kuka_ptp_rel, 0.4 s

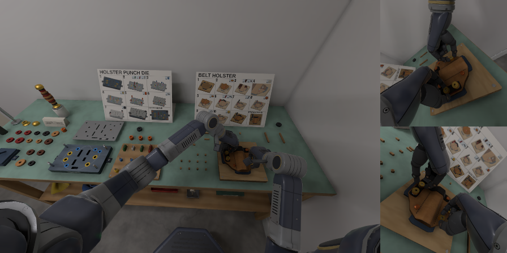R joints 76 3 -63 115 11 -81 -11, 432 -258 45, -1 0 -100, 100 1 -1, 3, tips 12 35 123, 16 61 124, 6 44 71, -10 41 63, -21 40 57. L joints -11 49 -42 60 53 -70 -39, 488 -153 49, 0 1 -100, -11 99 1, 6, tips 15 -32 125, 15 -63 125, 7 -44 75, -10 -41 66, -22 -39 60. Torso joints 601. Base. Head 3 48. Camera 112 4 640, 67 3 -74, 5 -100 0

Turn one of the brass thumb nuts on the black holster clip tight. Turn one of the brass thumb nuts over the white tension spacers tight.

R: PTP_REL {A1 -5.43, A2 2.10, A3 -8.76, A4 -0.12, A5 -22.48, A6 -5.59, A7 38.18}
R: GRIP(6.3)
R: SET_thumb({thumb_x -1.7, thumb_y -16.0, thumb_z 5.4})
R: SET_index({index_x -1.9, index_y 15.1, index_z 4.9})
R: SET_middle({middle_x 0.1, middle_y 0.0, middle_z 1.9})
R: SET_ring({ring_x 0.0, ring_y 0.1, ring_z 1.9})
R: SET_little({little_x -0.1, little_y -0.7, little_z 1.7})
L: PTP_REL {A1 -5.71, A2 9.66, A3 1.86, A4 -19.88, A5 14.02, A6 -9.85, A7 -32.84}
L: GRIP(11.8)
L: SET_thumb({thumb_x 0.1, thumb_y 2.9, thumb_z -0.1})
L: SET_index({index_x -0.1, index_y -3.0, index_z 0.3})
